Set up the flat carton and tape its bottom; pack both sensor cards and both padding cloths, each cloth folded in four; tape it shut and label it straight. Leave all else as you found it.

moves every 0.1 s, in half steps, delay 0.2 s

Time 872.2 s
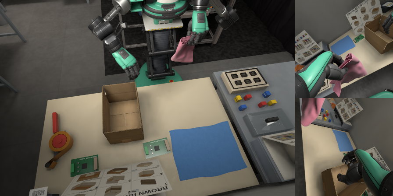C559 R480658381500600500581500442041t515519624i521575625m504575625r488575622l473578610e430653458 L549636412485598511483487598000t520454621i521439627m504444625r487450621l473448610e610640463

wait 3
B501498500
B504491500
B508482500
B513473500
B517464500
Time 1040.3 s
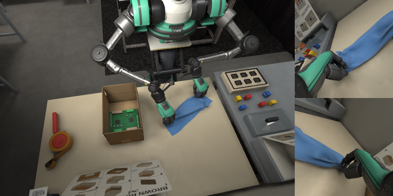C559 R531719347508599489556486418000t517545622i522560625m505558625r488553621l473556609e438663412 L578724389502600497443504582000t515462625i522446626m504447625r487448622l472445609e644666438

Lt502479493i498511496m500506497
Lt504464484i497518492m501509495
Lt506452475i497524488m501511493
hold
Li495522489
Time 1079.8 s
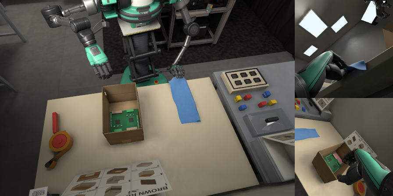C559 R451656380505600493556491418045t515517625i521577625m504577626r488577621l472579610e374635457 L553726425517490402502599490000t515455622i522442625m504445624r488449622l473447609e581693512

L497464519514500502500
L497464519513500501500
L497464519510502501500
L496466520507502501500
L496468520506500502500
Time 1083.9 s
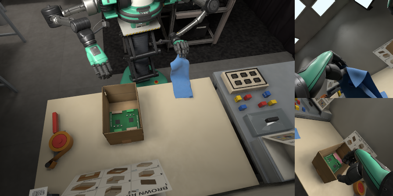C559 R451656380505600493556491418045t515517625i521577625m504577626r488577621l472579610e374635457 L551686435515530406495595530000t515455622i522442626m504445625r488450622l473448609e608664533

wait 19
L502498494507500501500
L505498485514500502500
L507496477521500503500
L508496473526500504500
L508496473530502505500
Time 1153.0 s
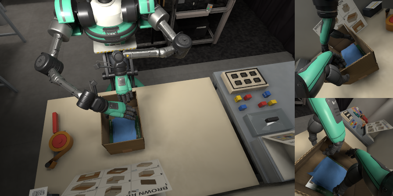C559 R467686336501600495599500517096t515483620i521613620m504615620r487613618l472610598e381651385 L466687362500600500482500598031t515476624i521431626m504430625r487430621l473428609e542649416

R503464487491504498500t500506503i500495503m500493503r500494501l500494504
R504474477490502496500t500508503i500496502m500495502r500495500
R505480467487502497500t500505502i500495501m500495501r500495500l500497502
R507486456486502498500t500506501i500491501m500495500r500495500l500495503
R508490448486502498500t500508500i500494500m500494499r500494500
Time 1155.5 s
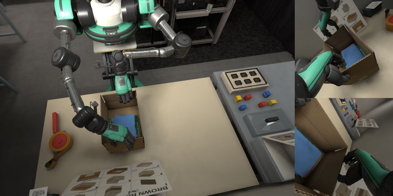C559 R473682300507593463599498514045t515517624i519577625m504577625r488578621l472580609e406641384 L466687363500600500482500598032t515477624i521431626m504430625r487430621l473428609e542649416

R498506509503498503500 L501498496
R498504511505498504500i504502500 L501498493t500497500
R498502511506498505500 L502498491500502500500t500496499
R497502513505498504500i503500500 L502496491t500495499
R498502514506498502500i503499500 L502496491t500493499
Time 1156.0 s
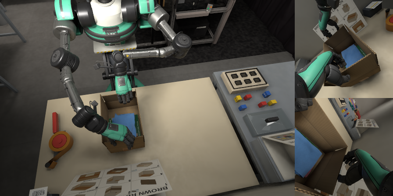C559 R472682301507593465599498515047t515516624i521579625m504577625r488578621l472579609e405642384 L466687362500600500482500598034t515479625i521431626m504430625r487430621l473428609e542649416

R497502516506498502500i502498500 L502496491t500491499
R497500516507496504500 L502496489t500489498
R497502516i502497500 L503498487t501488498
R500504516506498502500e491496498 L505498488500502500500t501487498
R498506514506498502500 L504500490t501487498
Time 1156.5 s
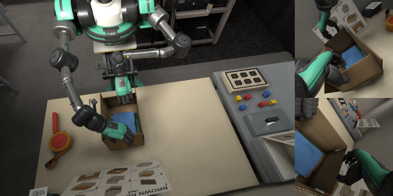C559 R472682304505595470599499515047t515516624i521579625m504577625r488578621l472579609e404642383 L466686360500600501483499599036t515481625i521431626m504430625r487430621l473428609e542649416

R498506514506498502500 L505500488t500487498
R498508514507498501500 L502502489t500488497
R498512514506498502500 L502502489
R498514514506498502500i502499501 L504502490t500491498
R498514514507498504500 L504502490
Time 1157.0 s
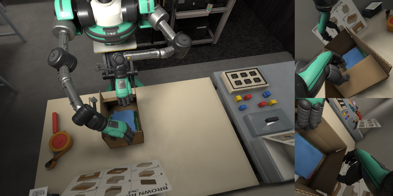C559 R472682307505596474599499515046t515516624i521577625m504577625r488578621l472579609e403642383 L467686358499600501484499599028t515474624i521431626m504430625r487430621l473428609e542648415

R497516513507496504500 L504502490t500495499
R498518514506496505500 L504504490
R498520511 L504504490t500497500
R498520511505498504500 L502504491t500498500
R498512511505498504500i501499499 L502502491t500500501
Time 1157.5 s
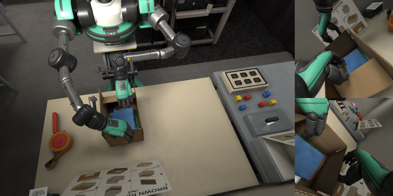C559 R471684310505598479599499515046t515516624i521577626m504577625r488578621l472579609e402642383 L467687356500600501484499599026t515471623i521431626m504430625r487430621l473428609e541648415

R498506511506498502500 L502502494t500505501
R499506510 L501502496t500506501
R501508508504500501500i499501500 L501502496
R499510507504500501500 L500502494t500503500
R499508507504500501500 L500502494
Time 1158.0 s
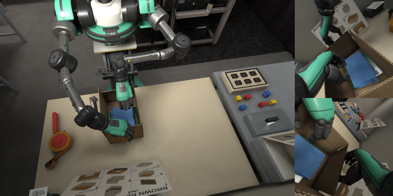C559 R471687312503598483599500516045t515516624i522576625m504577625r488578621l472579609e402644383 L468687354499600501484499599029t515474624i521431626m504430625r487430621l473428609e541649415

R498506506504500501500 L501502496
R499502504i500501500
R500500503
hold
hold
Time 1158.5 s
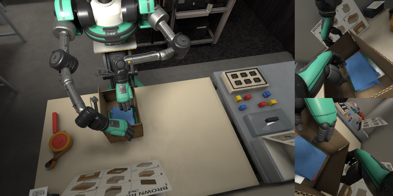C559 R471689314502599487599500516046t515516624i521577625m504577625r488578621l472579609e403644384 L468688352500600501484499599031t515476624i521431626m504430625r487430621l473428609e541649415

L504500495498498499500
L508500488
L511502481500496500500
L515502476500496500500
Ri499500500 L517502475500494500500
L517500475
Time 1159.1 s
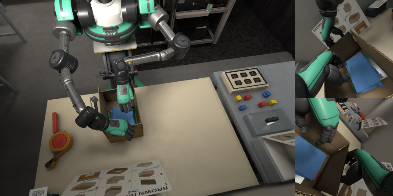C559 R471689314502599487599500516046t515516624i521577625m504577625r488578621l472579609e403644384 L469688350500600500482500598031t515476624i521431626m504430625r487430621l473428609e541649415

L517500478498496499500
L516500479498496499500
Ri501499500 L510500485
L506500490499498502500
L504500495
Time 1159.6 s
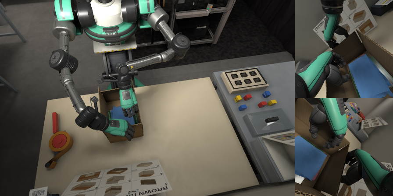C559 R471689314502599486599500516046t515516624i520577625m504577625r488578621l472579609e403644384 L473689344501600500478500598031t515476624i521431626m504430625r487430621l473428609e540649414

L501500498500498500500e501492498
hold
hold
hold
L504500501l499500500
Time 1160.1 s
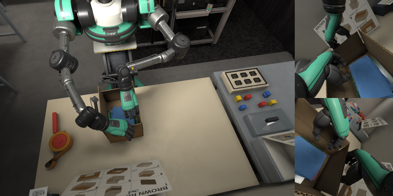C559 R471689314502599486599500516046t515516624i521577625m504577625r488578621l472579609e403645384 L474689342500600500477500597031t515476624i521431626m504430625r487430621l473428609e540648414

L506500502
L507500501
L509500502l499499500
R499500502 L509500502
Ri500500501 L509500502
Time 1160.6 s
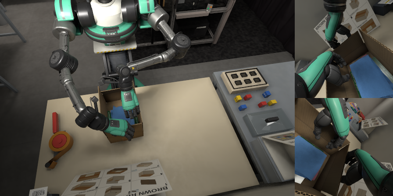C559 R471689314502599486599500516046t515516624i521577625m504577625r488578621l472579609e403645384 L475689342500600500477500597031t515476624i521431626m504430625r487430621l473428609e541648414

R500500503 L507500501
R499500504 L507500501
R498500506 L506500502
R499500507 L506500502
R498502509i500500499 L504500501l499500500
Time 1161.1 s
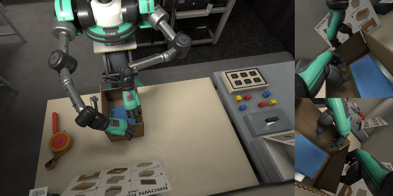C559 R470689314502599486599500516046t515516624i521577626m504577625r488578621l472579609e401645383 L477689343500600500477500597031t515476624i521431626m504430625r487430621l473428609e542648415

R498502509 L504500501
R498502511 L504500501
R499502510i501500500
R499502507 L502498501
R499502504i501499500
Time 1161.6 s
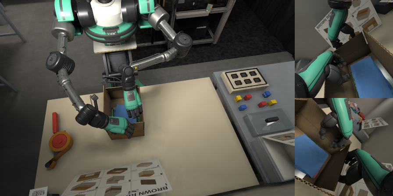C559 R470689317502599486599500516046t515516624i521577625m504577625r488578621l472579609e398647383 L478689343500600500477500597031t515476624i521431626m504430625r487430621l473428609e543648416

R499502504
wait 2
Ri500499500
L500498500500502500500
L493492502500508500500
L485482505502514501500
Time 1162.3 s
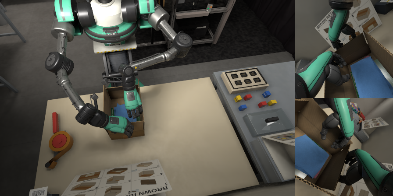C559 R470690317502599487599500516046t515516624i521577625m504577625r488578621l472579609e396648383 L478689343500600500477500597031t515476624i521431626m504430625r487430621l473428609e543648416

L483472514502514501500
L486466522500512500500
L489464531
L490464539l501500500
L490468545
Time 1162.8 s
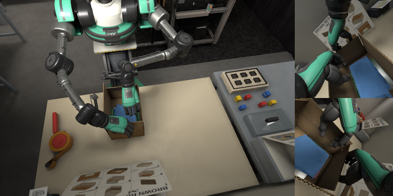C559 R470690317502599487599500516046t515516624i521577625m504577625r488578621l472579609e396648383 L475684345500600500486500599031t515476624i521431626m504430625r487430621l472428609e544646416

L489472546502500501500
L489480546e510488506
L489486549
Ri500501500 L487492555
L486496559
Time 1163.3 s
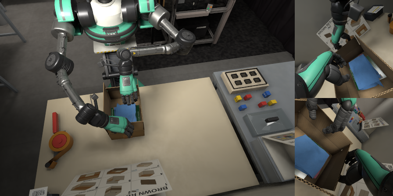C559 R470690317502599487599500516046t515516624i521577625m504577625r488578621l472579609e396648383 L473677356500600500487500599031t515476624i521431626m504430625r487430621l473428609e546644418

L486498559
L487498558
L489498549
L491500537
L494512522507500501500
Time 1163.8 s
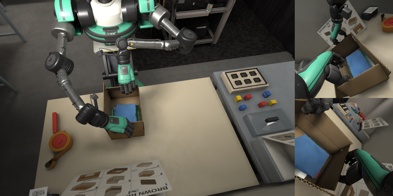C559 R470690317502599487599500516046t515516624i521577625m504577625r488578621l472579609e396648383 L470676371500600500487500599031t515476624i521431626m504430625r487430621l473428609e548644419

L498528509511500502500e499506502
L499544502514500502500e500512503
Ri501499501 L499552502514500502500e500518503
L499550504
L499540507
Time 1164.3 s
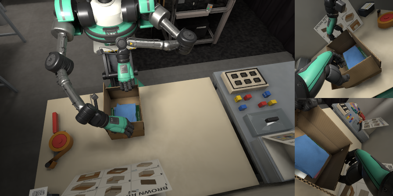C559 R470690317502599487599500516046t515516624i521577625m504577625r488578621l472579609e396648383 L469681377499600507487493599031t515476624i521431626m504430625r487430621l473428609e548646420

L499528507500500500500
L499520507
Ri500500499
hold
L500500500
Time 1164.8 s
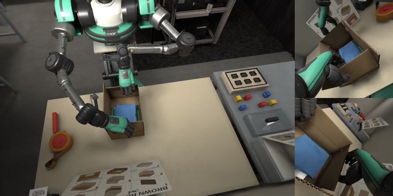C559 R470690317502599486599500516046t515516624i522577626m504577625r488578621l472579609e396648383 L468690378499599511487489599031t515476624i521431626m504430625r487430621l473428609e548650421

hold
L500500500
R499496504 L501500496
R499496507500502500500 L501500493
R499496510i500501500 L501502490
